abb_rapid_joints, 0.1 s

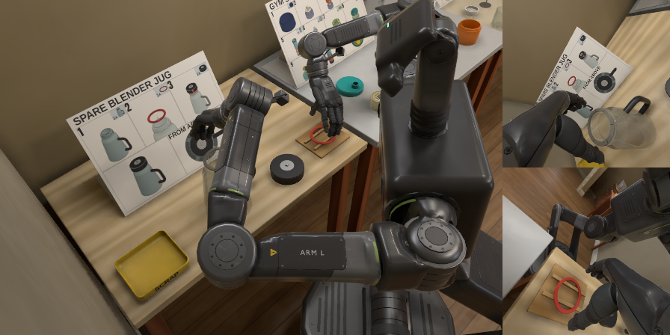R joints 92 103 -92 129 125 -85 -115, 224 -336 74, 17 16 -97, -68 74 0, 94, tips 15 -8 124, 21 101 125, 4 101 125, -13 102 121, -28 100 105. L joints 101 13 -72 105 63 -89 35, 471 -62 226, 20 19 -96, -67 74 0, 95, tips 15 8 124, 21 -101 125, 4 -102 125, -12 -102 121, -28 -99 105. Torso joints 206. Base. Camera 233 613 940, 16 -65 -75, -99 -15 -8
T_ROB_R: MoveAbsJ [92.4,102.7,-92.4,129.0,125.3,-84.6,-114.7], vmax, fine, tool0;
T_ROB_R: g_MoveTo 93.8;
T_ROB_R: Set_thumb [15.3,-7.7,124.2];
T_ROB_R: Set_index [21.1,101.0,125.4];
T_ROB_R: Set_middle [4.1,101.2,125.3];
T_ROB_R: Set_ring [-12.8,102.4,121.5];
T_ROB_R: Set_little [-27.9,99.7,104.8];
T_ROB_L: MoveAbsJ [101.0,13.3,-72.0,105.0,62.9,-88.5,35.0], vmax, fine, tool0;
T_ROB_L: g_MoveTo 94.6;
T_ROB_L: Set_thumb [15.0,7.9,124.0];
T_ROB_L: Set_index [20.8,-101.4,125.1];
T_ROB_L: Set_middle [4.3,-102.0,125.1];
T_ROB_L: Set_ring [-12.3,-102.3,121.4];
T_ROB_L: Set_little [-27.6,-99.0,105.1];
Set_torso [206.3];
Set_base [0.0,0.0,0.0];

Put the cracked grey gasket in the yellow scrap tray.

T_ROB_R: g_MoveTo 94.2;
T_ROB_R: Set_thumb [14.8,-7.7,124.3];
T_ROB_R: Set_index [21.1,101.2,125.3];
T_ROB_R: Set_middle [4.4,101.8,125.3];
T_ROB_R: Set_ring [-12.9,102.3,121.5];
T_ROB_R: Set_little [-28.5,102.1,103.8];
T_ROB_L: MoveAbsJ [98.7,14.0,-73.7,106.4,60.4,-87.2,35.8], vmax, fine, tool0;
T_ROB_L: g_MoveTo 94.3;
T_ROB_L: Set_index [20.9,-101.7,125.2];
T_ROB_L: Set_middle [4.3,-101.8,125.1];
T_ROB_L: Set_ring [-12.3,-102.6,121.5];
T_ROB_L: Set_little [-28.2,-101.6,103.7];
Set_base [-0.2,0.1,0.0];
